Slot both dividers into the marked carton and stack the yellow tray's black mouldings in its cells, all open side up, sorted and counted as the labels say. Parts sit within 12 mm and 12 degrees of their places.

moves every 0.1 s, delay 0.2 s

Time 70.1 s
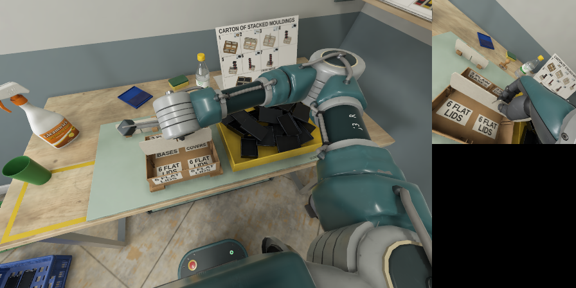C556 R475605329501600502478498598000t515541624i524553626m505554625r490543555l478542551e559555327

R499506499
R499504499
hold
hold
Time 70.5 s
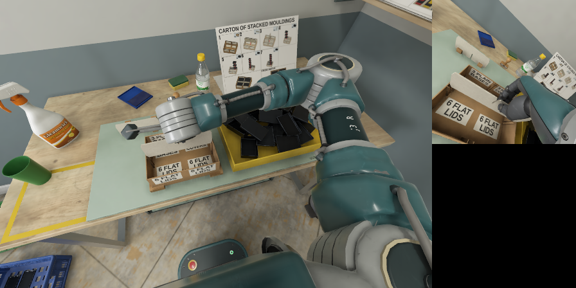C556 R475608329501600502478498598000t515541624i524553626m505554625r490543555l478542551e559556327

hold
R500500499
R500501499501500501500
R500502498
R499505498
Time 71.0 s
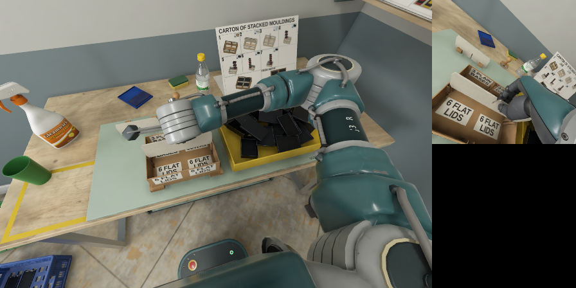C556 R475608329500600503478497598000t515541624i524553626m505554625r490543555l478542551e559557327

R499510499
R499517499
R500523498e500510499
R500526499
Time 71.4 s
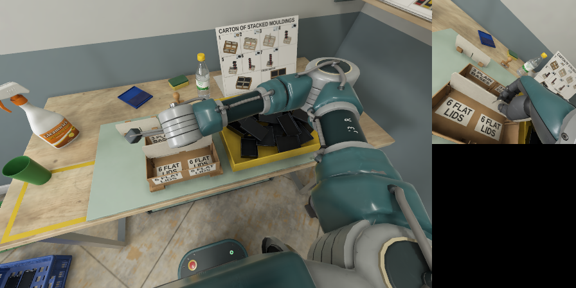C556 R475612329500600502478498598000t515541624i524553626m505554625r490543555l478542551e559559327

R499525499
R499521499
R499515498
R500510499
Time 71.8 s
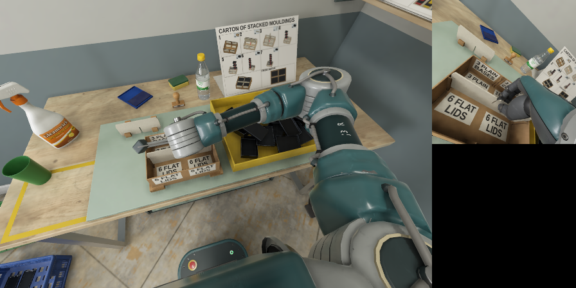C556 R475622329500600502478498598000t515541624i524553626m505554625r490543555l478542551e559564326

R500506499
R500502499
Rt501519492i497487494
hold
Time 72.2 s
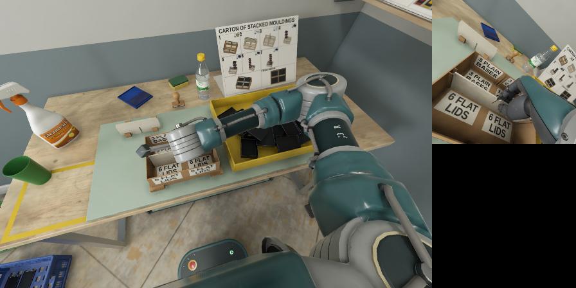C556 R475625329499600503478497598000t515541624i524553626m505554625r490543555l478542551e559566326

hold
Rt501510496i498494497m500496498
Rt500501500i499500500m500500501
Rt500499500i499501500m500501500
Rt500499500i500502500m500502500
Rt500498500i500502500m500502499
Rt500498500i500503500m500503500
Rt500491500i500510500m500508500r500498504l501498502
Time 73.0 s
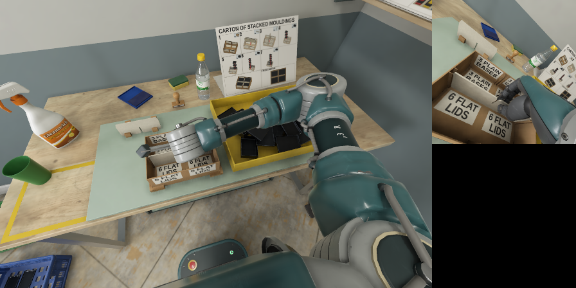C556 R475625329500600503478497598002t514538624i524555625m505556625r490543555l478542551e559566326

Rt500489500i500512500m500511501l501497503
Rr500498507l500498506
Rm501504500
Rt501498500m501501500l500500503
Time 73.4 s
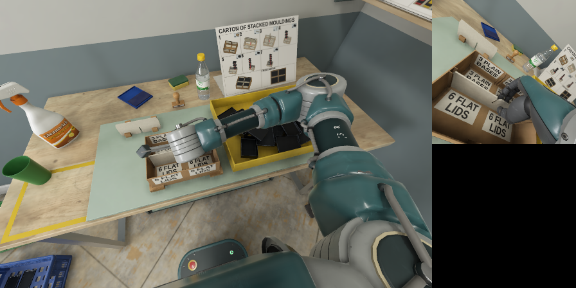C556 R475625329500600502478497598020t514530624i524565625m505565625r490541559l479539554e559566326

Rr500500502l501500502
Rr500500502l501500502
Rr500500502
R499494499r500500502
R499483499
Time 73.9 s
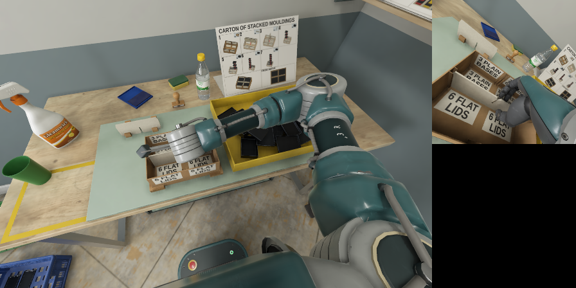C556 R475625329500600503478497598026t515526624i524568625m506567625r490541565l479539559e559566326

R499474499e502484502
R499472499e502482502
R492473504e496483503
R480476512499499500500e487485504
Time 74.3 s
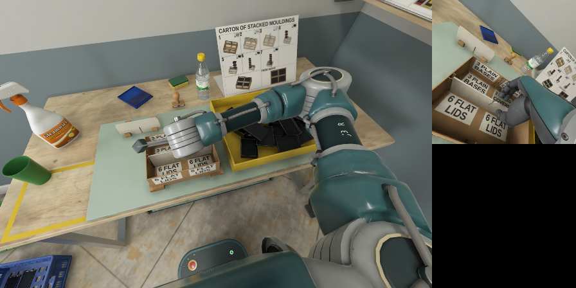C556 R475616329499600503478497598026t515526624i524568625m506567625r490541566l479539559e559561327

R467482521
R459491526
R457497528500499499500
R456499528
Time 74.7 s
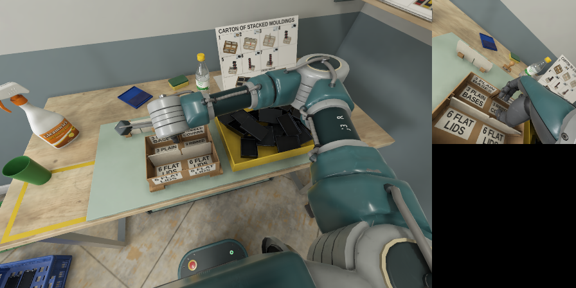C556 R464609337499600501477498597026t515526624i524568625m506567625r490541566l479539559e550557329

R456499528500499500500
R456500528e461501499
R457501528500499500500e461499498
R457501528e460500495
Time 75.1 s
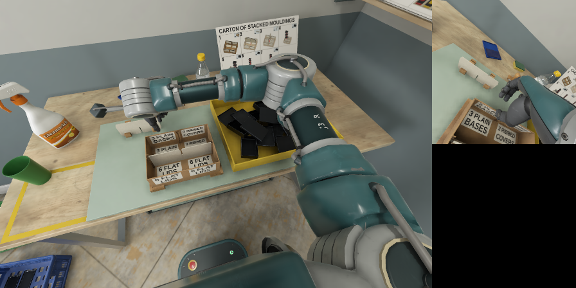C556 R446610349500600500476500597026t515526624i524568625m506567625r490541566l479539559e535558329

R460505526e462504494
R466509522501499501500
R477514514
R489506507
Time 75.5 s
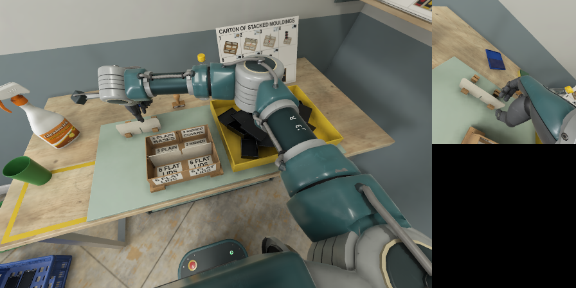C556 R431610360500600500475500597026t515526624i524568625m506567625r490541566l479539559e519557327

R497502501
hold
R500500499500500500500
hold
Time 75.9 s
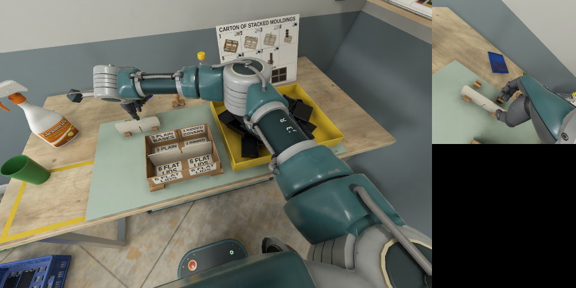C556 R428612362500600500475500597026t515526624i524568625m506567625r490541566l479539559e516558326

R500500499
R500501499
R500508500
R500516501
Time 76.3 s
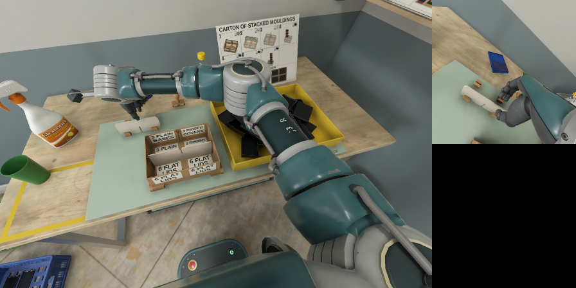C556 R428612362500600500474500597026t515526624i524568625m506567625r490541566l479539559e516558326

R499521501
R499520500
R500519499
R500517498
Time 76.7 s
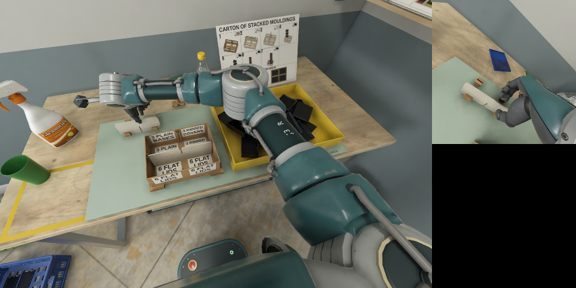C556 R428619363500600500475500597026t515526624i524568625m506567625r490541566l479539559e516562326

R500511499
hold
hold
hold
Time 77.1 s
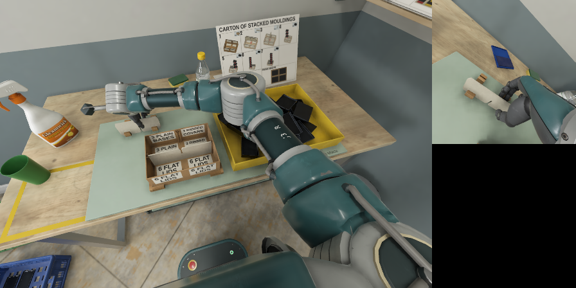C556 R428624363500600500475500597026t515526624i524568625m506567625r490541566l479539559e516565325

hold
Rt500502500i499497500m500497500
Rt500505500i499494500m500495500
Rm500494500
Rt500504500i500494500m500494500
Rt500504500i500494500m500494500
Rt500504500i500494500m500494500
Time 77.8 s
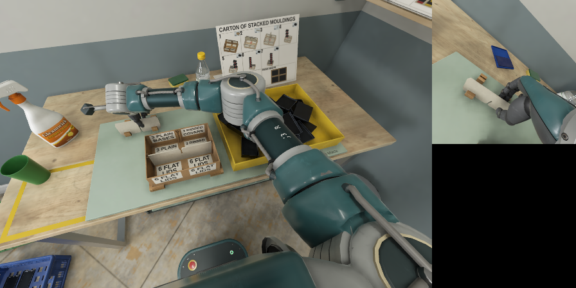C556 R428624363500600500475500597015t515531624i523562626m506561626r490541566l479539559e516565325

Rt500504500i500494500m500494500
Rt500504500i500494500m500494500
Rt500504500i500494499m500495499
Rt499504500i500499499m500499499
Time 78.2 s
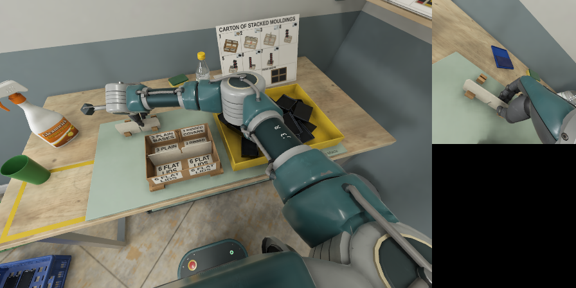C556 R428624363500600500475500597003t516536624i524554626m507554626r490541566l479539559e516565325

Rt499505500
Rt500503499i499497499m499496499
Rt501510497i498491498m499492497r500500498l500500499
Rt502516493i497487496m499488494r500500497l500500497
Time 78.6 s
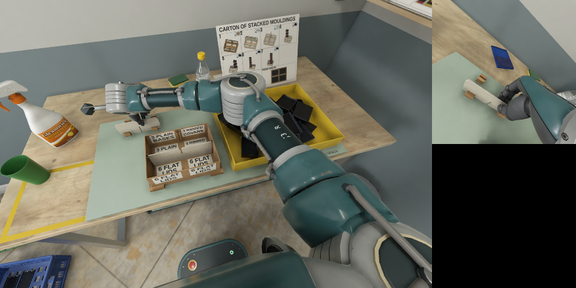C556 R428624363500600500475500597001t515539625i524555626m507555626r490541566l479539559e516565325

Rt502519492i497487495m499487493l501500497
Rt503520492i497487495r500500497
R500493498r500500497l501501498
R500482498t502520492l501500498
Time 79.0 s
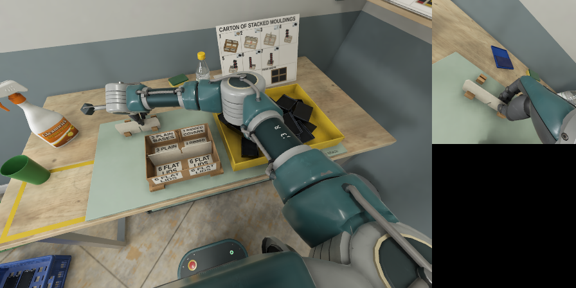C556 R428624363500600500475500597000t515540624i524552626m507552626r490541563l479539556e516565325

R500467498r500500497l500500498e502482502
R501456498t502521491l500500498e500474503
R503452497500497500500
R508455494499491500500m499489495r500501497l500501498
